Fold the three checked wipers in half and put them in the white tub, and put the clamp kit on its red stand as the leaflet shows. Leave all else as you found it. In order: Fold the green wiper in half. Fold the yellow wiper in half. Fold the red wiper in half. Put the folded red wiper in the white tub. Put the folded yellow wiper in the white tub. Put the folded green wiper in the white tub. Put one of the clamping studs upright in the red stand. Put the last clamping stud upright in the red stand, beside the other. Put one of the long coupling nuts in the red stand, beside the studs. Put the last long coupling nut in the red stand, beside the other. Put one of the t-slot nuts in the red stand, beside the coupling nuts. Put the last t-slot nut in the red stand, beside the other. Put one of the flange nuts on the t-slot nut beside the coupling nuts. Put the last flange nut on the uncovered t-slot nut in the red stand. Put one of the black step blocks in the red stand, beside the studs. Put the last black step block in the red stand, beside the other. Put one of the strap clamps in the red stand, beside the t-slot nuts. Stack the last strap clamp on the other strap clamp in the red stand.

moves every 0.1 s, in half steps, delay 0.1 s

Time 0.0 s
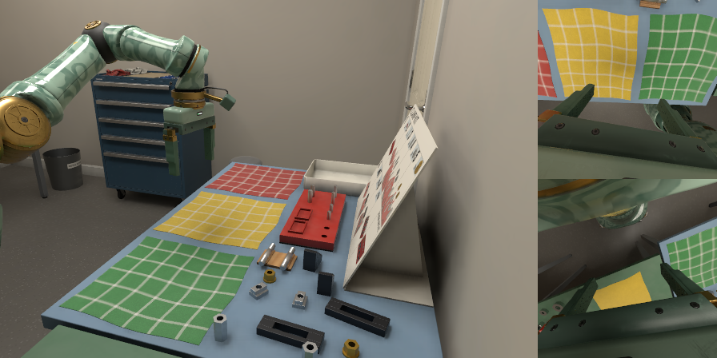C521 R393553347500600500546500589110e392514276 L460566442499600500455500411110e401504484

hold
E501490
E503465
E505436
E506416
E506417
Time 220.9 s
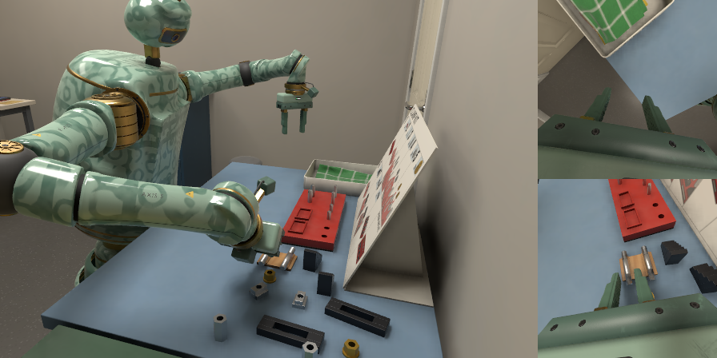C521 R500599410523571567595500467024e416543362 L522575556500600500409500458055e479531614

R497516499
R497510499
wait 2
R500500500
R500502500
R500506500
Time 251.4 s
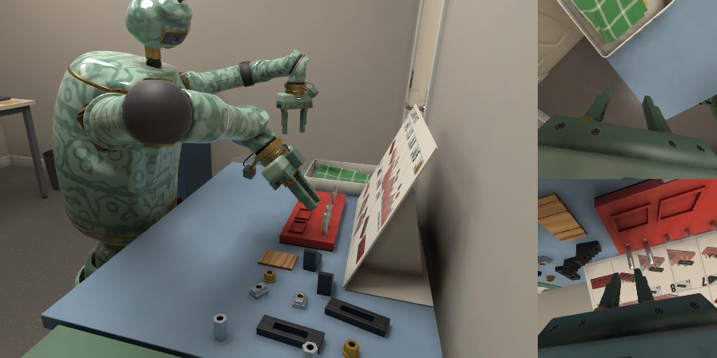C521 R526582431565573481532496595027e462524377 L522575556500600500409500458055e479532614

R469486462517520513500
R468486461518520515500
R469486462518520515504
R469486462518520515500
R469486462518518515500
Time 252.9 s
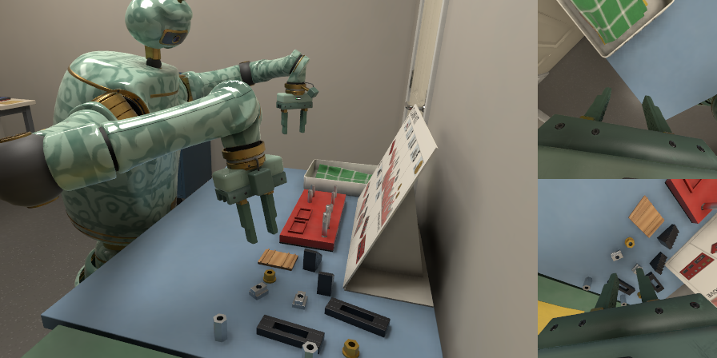C521 R498579389519598492583488554031e424540362 L522575556500600500409500458055e479532614

R458512427508524518500
R459512429509524516500
R462514434507524517500
R466516441507524517500
R473522453504514511500
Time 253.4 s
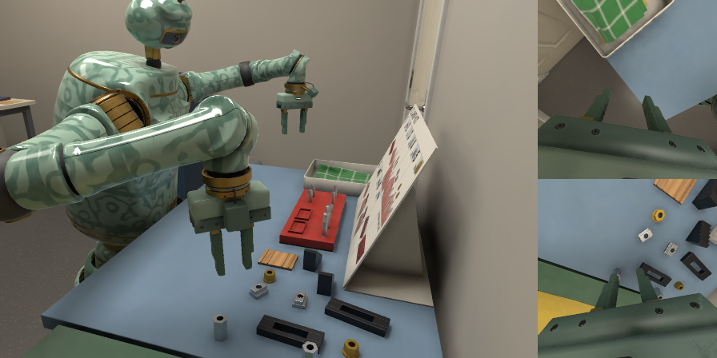C521 R488583371503600499594497534031e416545362 L522575556500600500409500458055e479532614

R482526464
R491526475498502501500e490512503
R495528482e492514502
R495530487
R495530487
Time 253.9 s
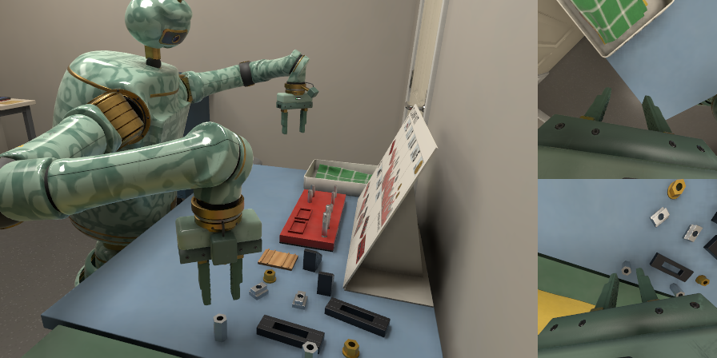C521 R484590363500600500596500529031e413548362 L522575556500600500409500458055e479532614

R495516491
R498504497
hold
hold
R500508500
R500516500
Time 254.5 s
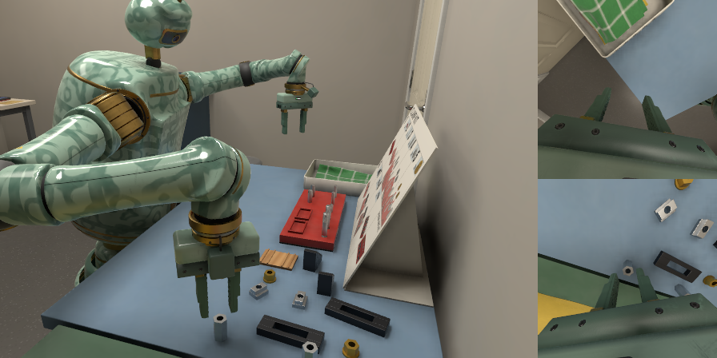C521 R484594361500600500596500529031e411549362 L522575556500600500409500458055e479532614

R499518498
R499518498
R500516500
R500516500
R498516501
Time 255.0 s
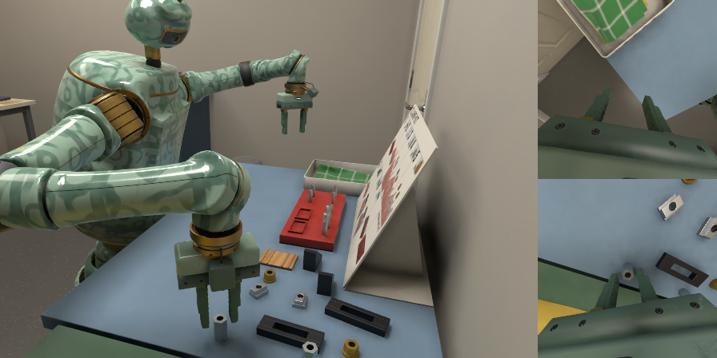C521 R484598361499600500596501529031e411549362 L522575556500600500409500458055e479532614

R498516501
R500516500
R500514500
R498508501
hold
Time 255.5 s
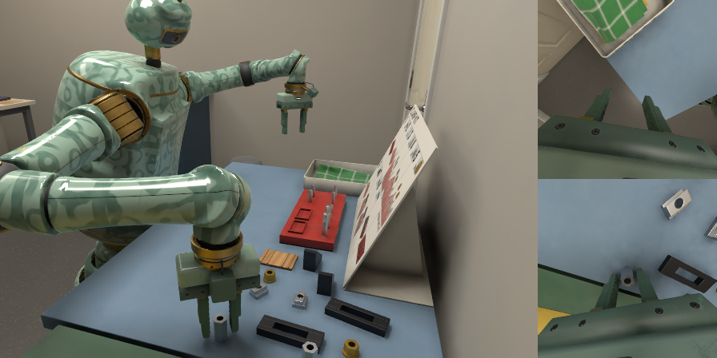C521 R484603361499600500596501529031e411550362 L522575556500600500409500458055e479532614

hold
hold
R500500500500500500468
hold
hold
hold
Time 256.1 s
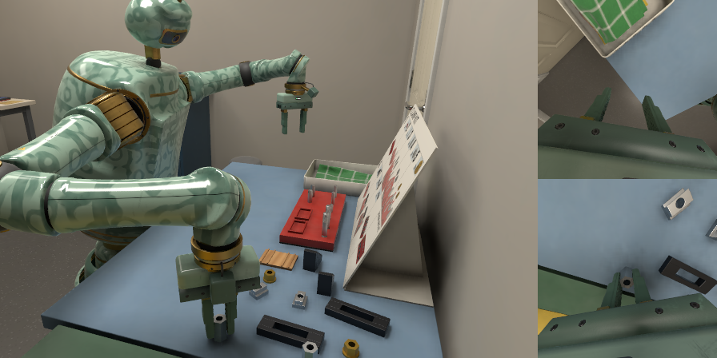C521 R484603361499600500596501529019e411550362 L522575556500600500409500458055e479532614

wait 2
R499480498
R500460500
R502452508
R508452514500498500500e513496499
R516452528
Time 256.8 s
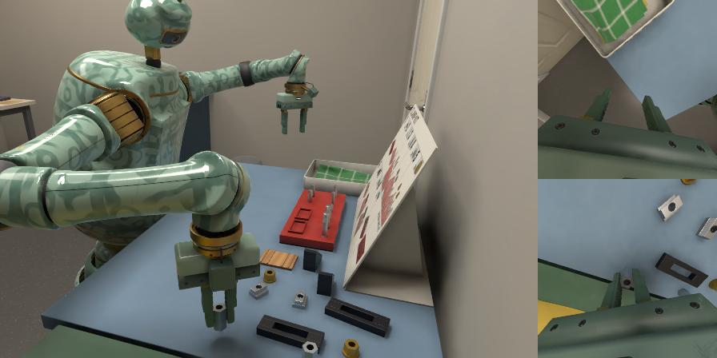C521 R484597362500600500596500529019e411549362 L522575556500600500409500458055e479532614

R523452540
R530452552
R534452559
R536456563
R537462564
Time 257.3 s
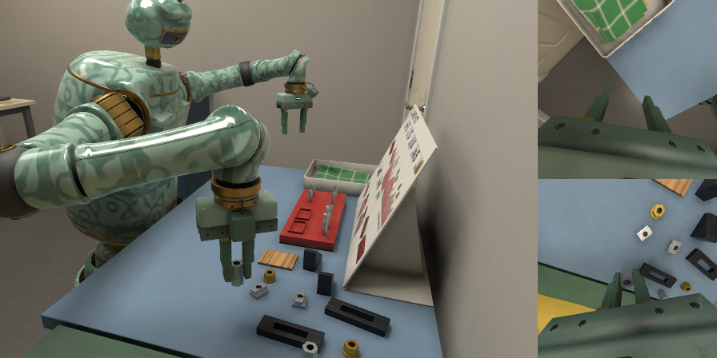C521 R491584373500600500596500530019e420543362 L522575556500600500409500458055e479532614

R539472568500502500500
R541480571
R542486573502502499500
R543492575502502499500
R544494576502502499500e562466524
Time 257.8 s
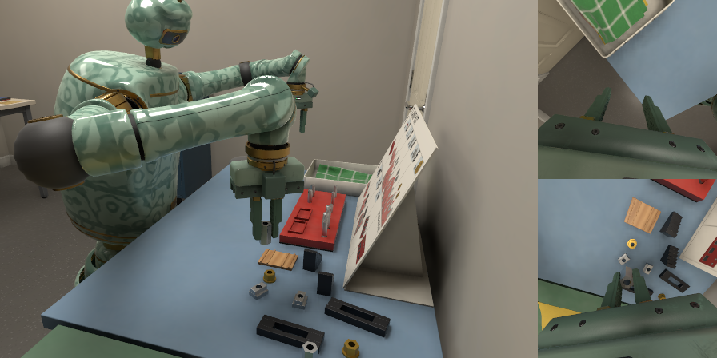C521 R501578392499600500596501529019e435534364 L522575556500600500409500458055e479532614

R545494575502502499500
R545492575
R543494575502502499500
R545494575
R545494575499502498500
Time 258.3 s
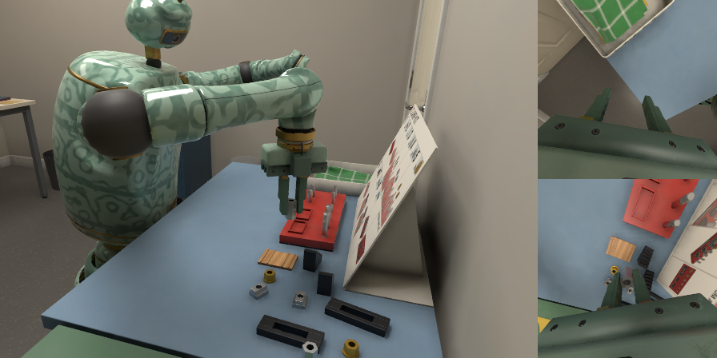C521 R513576413499600500596501527019e453526372 L522575556500600500409500458055e479532614

R545494575499502498500
R545494575
R544496574502502499500
R546496573
R545502567501502497500
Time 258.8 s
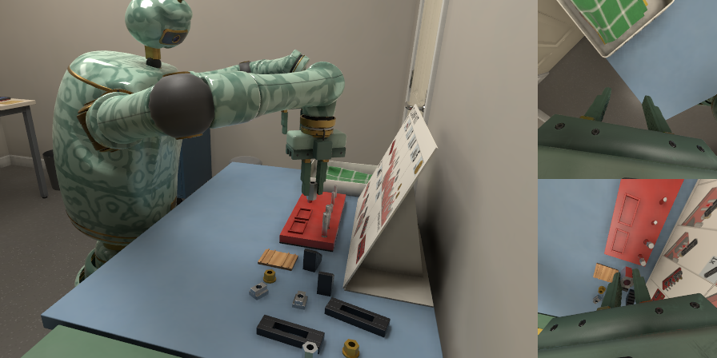C521 R525575433499600500597501526019e471522385 L522575556500600500409500458055e479532614

R544506560
R540512553
R533516546
R523522533
R515526519
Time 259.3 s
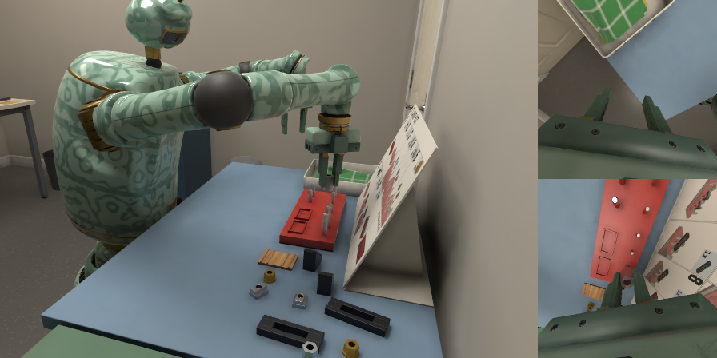C521 R536578449499600500597501525019e483523399 L522575556500600500409500458055e479532614

R507528508
R502532503
R499534503
R498532501
R500518500
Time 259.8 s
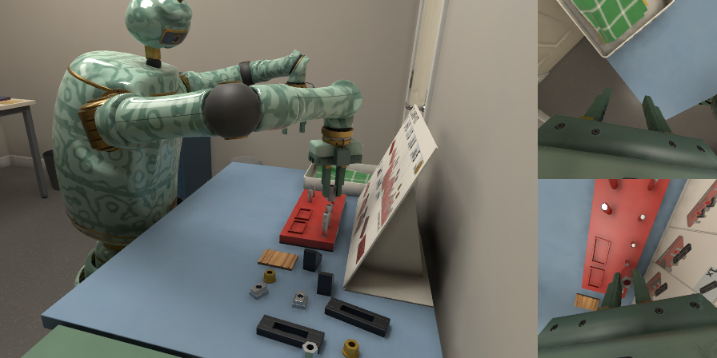C521 R538586452500600500597500525019e486528401 L522575556500600500409500458055e479532614

hold
hold
hold
R497500499
R497502499
R498504501
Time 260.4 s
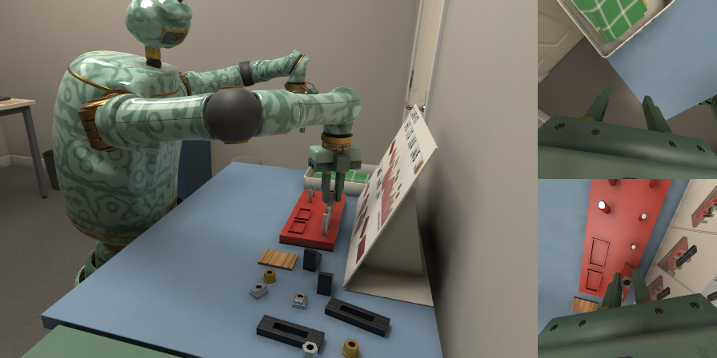C521 R538589452500600500597500525019e486529401 L522575556500600500409500458055e479532614

R498506501
R498506501
R498506501
R500506500
R500508500
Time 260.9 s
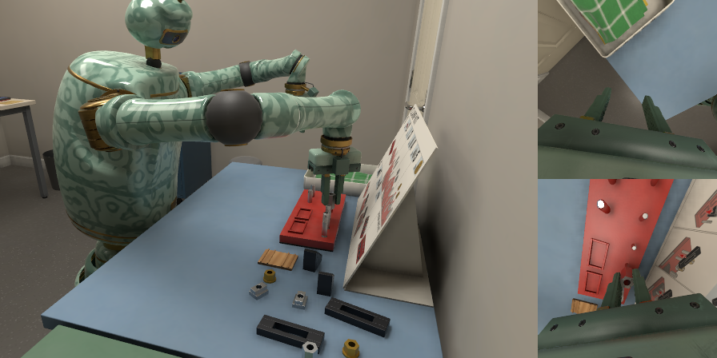C521 R538591453500600500597500525019e486530401 L522575556500600500409500458055e479532614

R498508501
R497508499
R497506499
R499506498
R500506500
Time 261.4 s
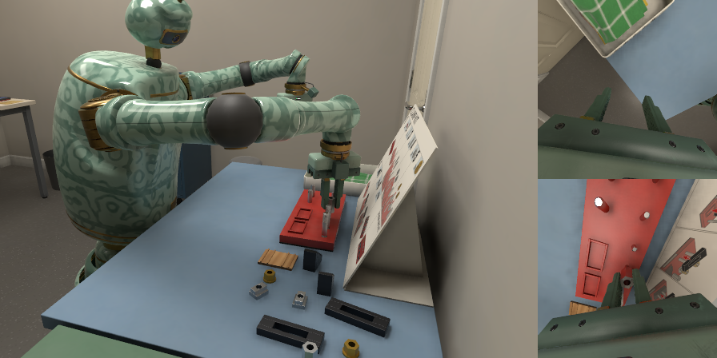C521 R538593453500600500597500525019e486532401 L522575556500600500409500458055e479532614

R500508500
R500508500
R500508500
R500508500
R499508498
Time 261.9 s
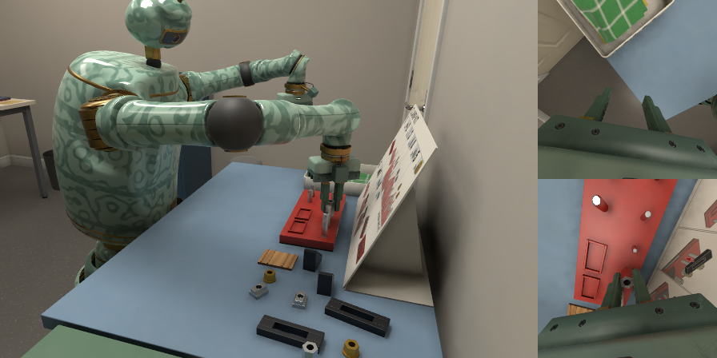C521 R538595453500600500597500525019e486533401 L522575556500600500409500458055e479532614

R499508498
R500508500
R500508500
R500506500
R499508498
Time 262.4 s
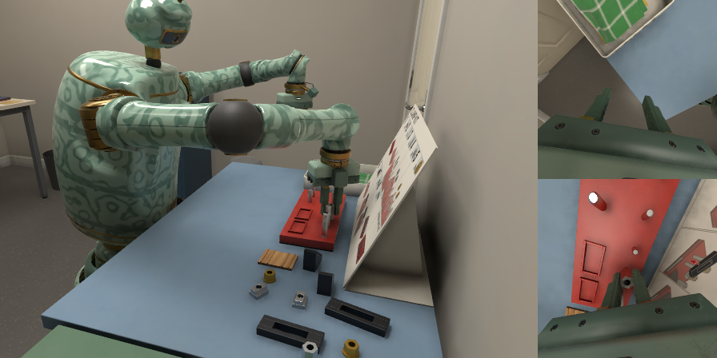C521 R538598453500600500597500525019e487534401 L522575556500600500409500458055e479532614

R499508498
R500498500
hold
hold
hold
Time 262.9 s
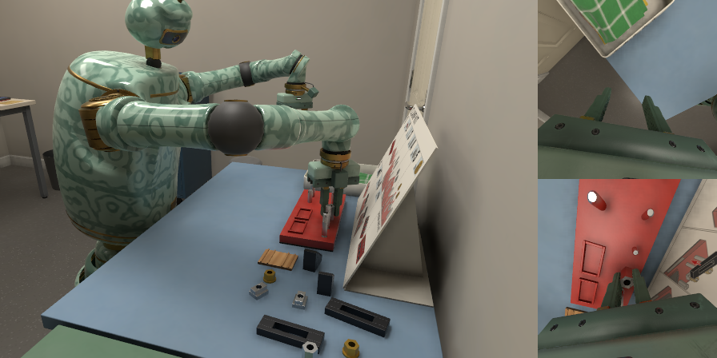C521 R538598453500600500597500525019e487534401 L522575556500600500409500458055e479532614

hold
hold
R499500498500500500512
hold
hold
R498498501
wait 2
R498482501
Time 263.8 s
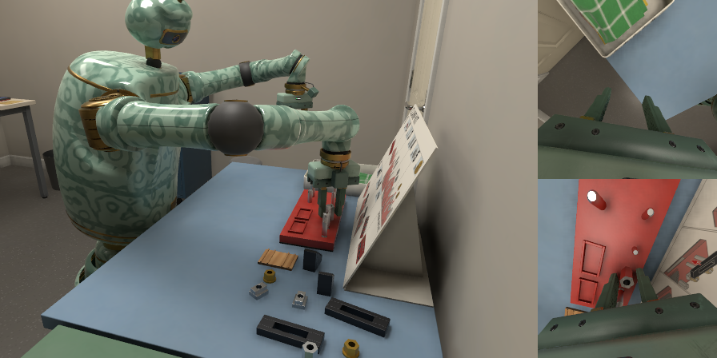C521 R538598453500600500597500525031e487534401 L522575556500600500409500458055e479532614

R498464501
R497456499
R497456499
R496456498
R494456497
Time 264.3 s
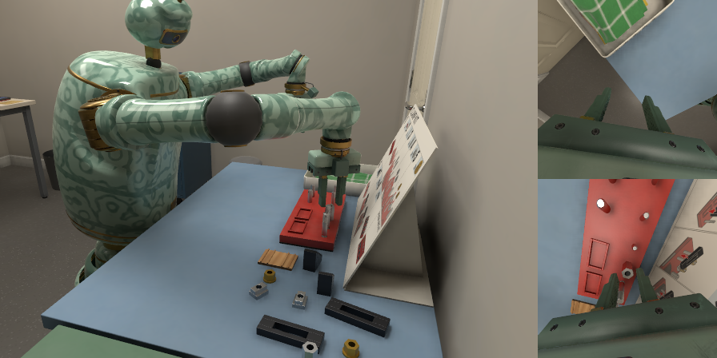C521 R538590452500600500597500525031e486530401 L522575556500600500409500458055e479532614

R491456489
R487460477
R483470459
R478476441
R475484427498498501500
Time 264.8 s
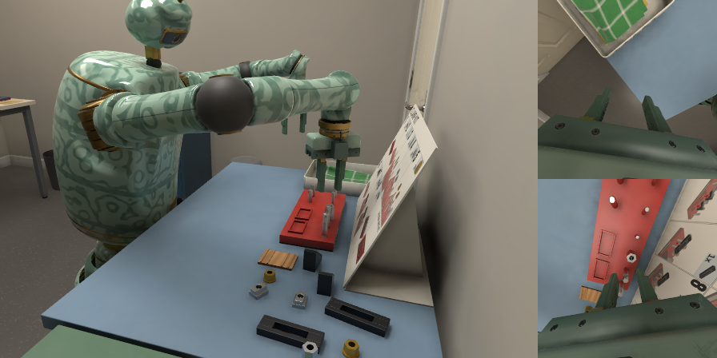C521 R536580447500600500597500525031e482524397 L522575556500600500409500458055e479532614

R477490419
R478496416
R480500417
R481502419
R482504416500498500500
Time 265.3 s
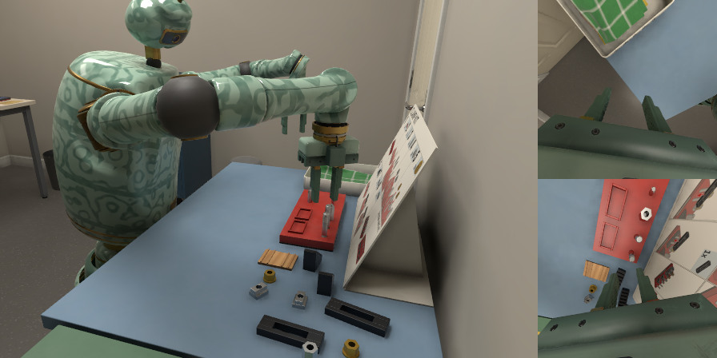C521 R530578426500600500597500525031e470524384 L522575556500600500409500458055e479532614

R483504418
R483504418
R483504418
R483506418
R482506416
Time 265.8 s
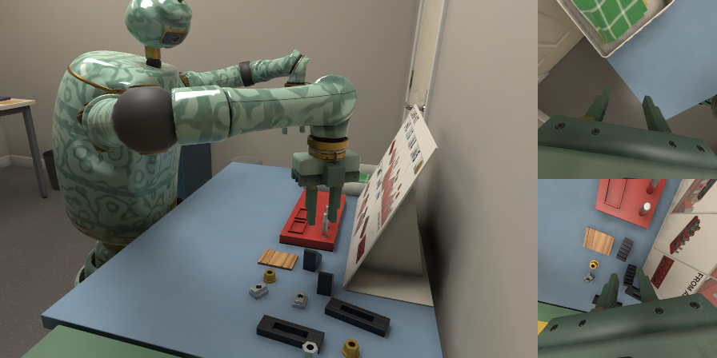C521 R526579404500600500596500526031e459526374 L522575556500600500409500458055e479532614

R483504418
R483504418
R484506419
R483504418
R482504416
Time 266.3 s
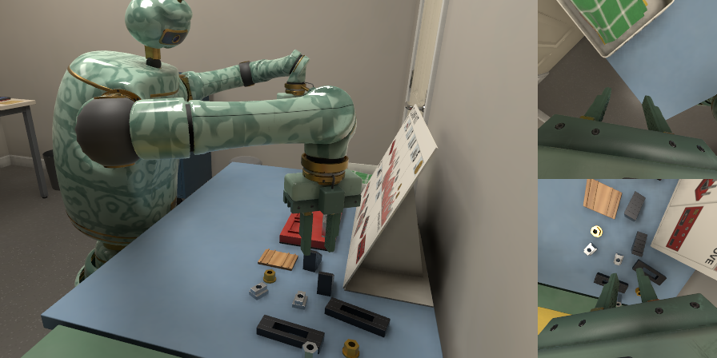C521 R522581381500600500596500526031e449529369 L522575556500600500409500458055e479532614

R484508419
R486512423
R487518429
R488522435
R491526443
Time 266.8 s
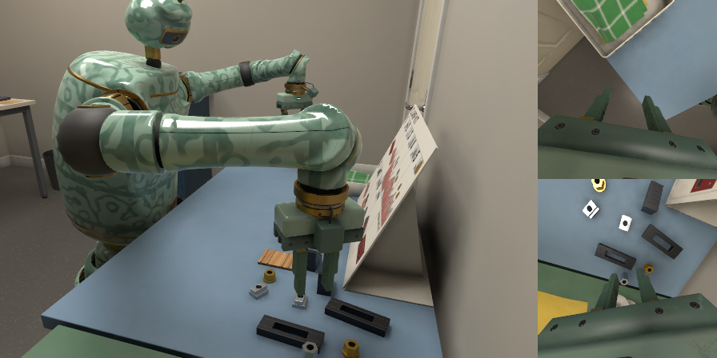C521 R518584360500600500596500526031e445532367 L522575556500600500409500458055e479532614

R492526454
R494526469
R495524480
R498522488
R499520494
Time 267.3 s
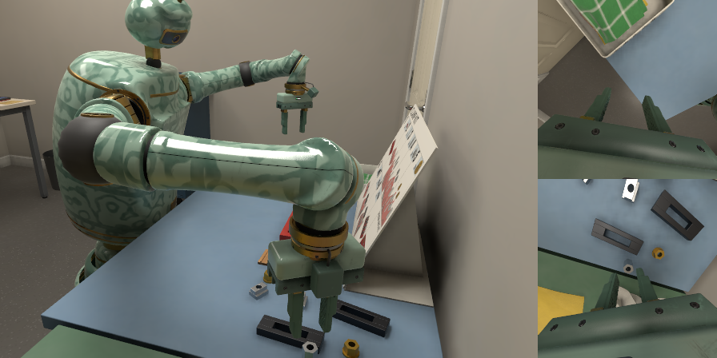C521 R516591349499600500596501526031e445534367 L522575556500600500409500458055e479532614

R499512498
hold
hold
R498498501
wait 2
R501504502499502498500
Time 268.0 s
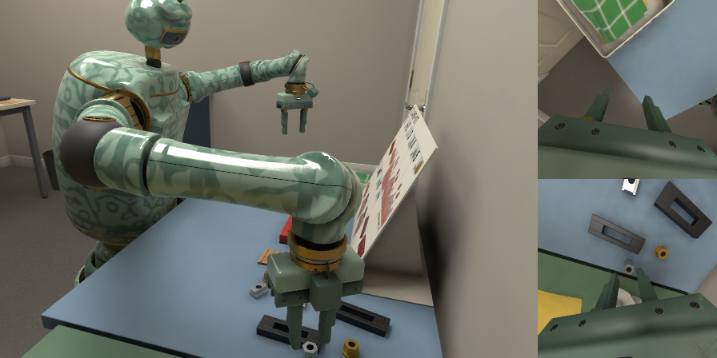C521 R516594348500600500596500526031e445535367 L522575556500600500409500458055e479532614

R502512503
R502516503500502500500
R501514502500504500500
R501514502
R499516503
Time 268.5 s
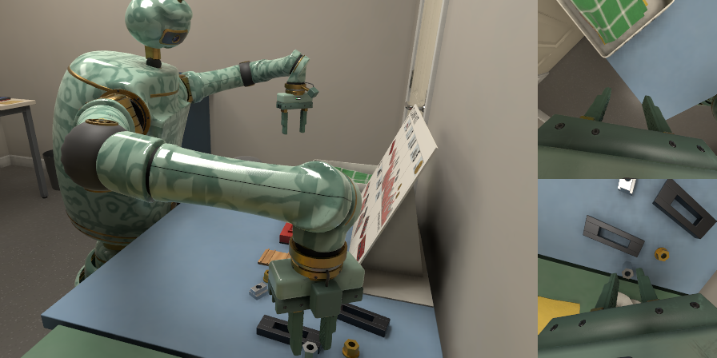C521 R516597349500600499597500524031e446536367 L522575556500600500409500458055e479532614

R498518501
R499518498
R499518498
R498518501
R498510501
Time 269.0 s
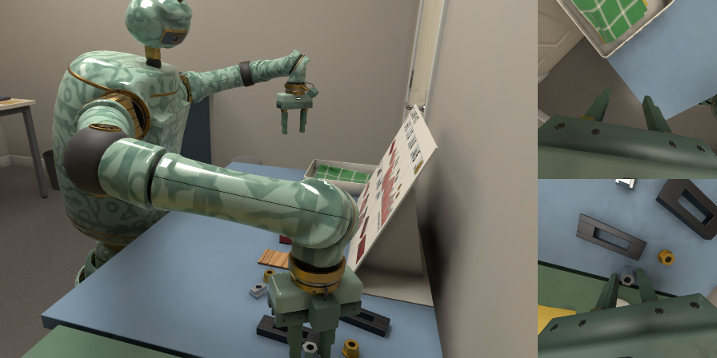C521 R516603349500600500597500524031e446538367 L522575556500600500409500458055e479532614

hold
hold
R500498500500500500469
hold
hold
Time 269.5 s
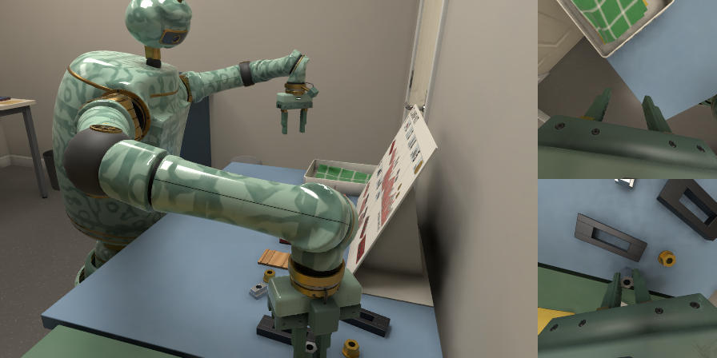C521 R517603349500600500597500524019e446538367 L522575556500600500409500458055e479532614

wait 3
R498480501
R499462503
R500452509
R502452515
R504452532e498478501
